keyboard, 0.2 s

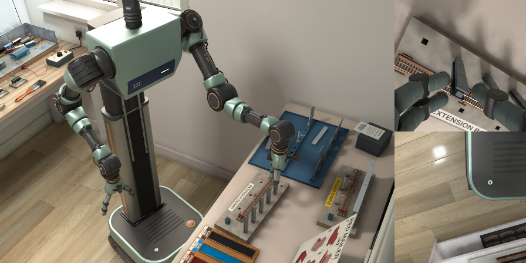R -403 1469 1295, 0 100 0, 72 0 69, 126, tips 0 -75 146, 12 74 147, -12 74 147. L 251 1248 1198, -4 100 -3, -13 -3 -99, 21, tips 0 20 145, 12 -18 145, -12 -19 147. Base. Camera 2139, -3 64 77, 100 4 0

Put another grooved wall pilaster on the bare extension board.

L> a1 r4 index 0 -1 1
